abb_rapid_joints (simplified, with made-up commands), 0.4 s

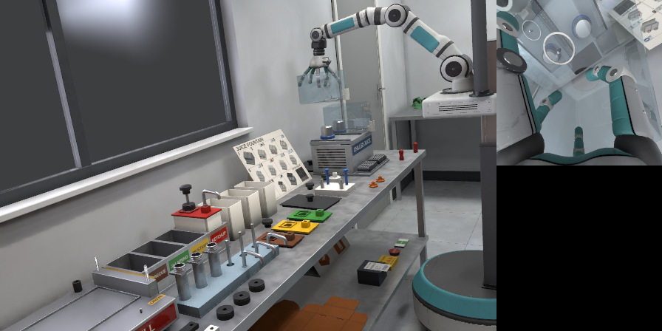R joints 1 36 63 0 75 -1, 733 -14 455, 10 0 -99, 99 0 10, 158, tips 0 -114 132, 33 -15 146, 60 83 140, -61 82 139, -35 -16 147. Torso joints 762. Base. Camera -332 2243 616, 56 -80 -21, -83 -55 -14
MoveAbsJ [1.5,36.0,63.1,0.2,74.8,-1.3], v10, fine, tool0;
g_MoveTo 158.1;
Set_thumb [0.0,-114.4,131.7];
Set_index [32.6,-14.7,145.5];
Set_middle [60.2,82.8,139.5];
Set_ring [-61.3,82.5,139.3];
Set_little [-35.2,-15.7,146.9];
Set_torso [762.3];
Set_base [0.0,0.0,0.0];

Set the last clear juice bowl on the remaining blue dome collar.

MoveAbsJ [1.7,36.1,62.8,0.4,75.2,-1.5], v150, fine, tool0;
Set_thumb [0.0,-122.5,124.0];
Set_index [46.8,-13.9,146.2];
Set_middle [71.3,93.8,128.9];
Set_ring [-72.7,93.0,128.3];
Set_little [-49.7,-15.9,147.0];
Set_base [0.2,57.4,0.1];
